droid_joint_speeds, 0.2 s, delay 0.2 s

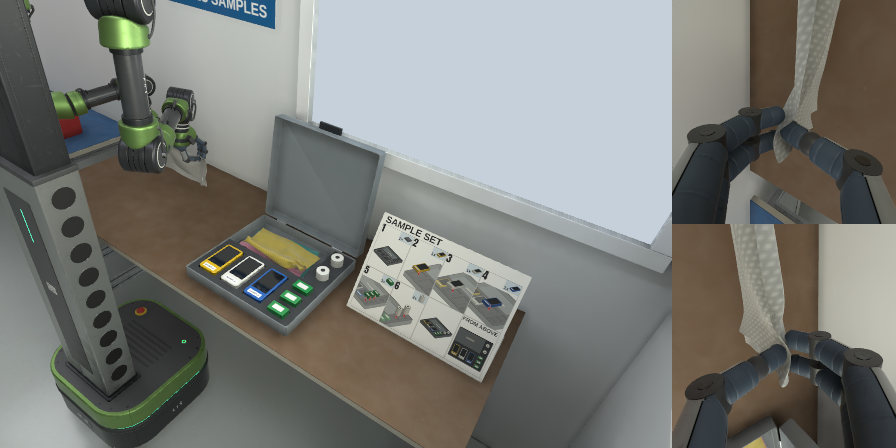R joints -33 -10 109 6 -107 34, 396 -50 176, 50 0 -86, 86 0 50, 0, tips 0 -6 141, 12 9 145, -12 9 144. L joints -17 -16 114 3 -107 17, 397 143 177, 51 1 -86, -86 0 -51, 0, tips 0 6 141, 12 -8 145, -12 -8 144. Torso joints 823. Base. Camera -581 -1204 982, 70 40 -59, 55 -83 9

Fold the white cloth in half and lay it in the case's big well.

[0.38, -0.21, 0.24, -0.05, -0.05, -0.39, 1.00, 0.000, 0.000, 0.000, 0.000, 0.000, 0.000, 0.000, 0.000, 0.000, -0.48, 0.09, -0.01, 0.03, -0.04, 0.48, 1.00, 0.000, 0.000, 0.000, 0.000, 0.000, 0.000, 0.000, 0.000, 0.000, 0.000, 0.000, 0.000, 0.00]
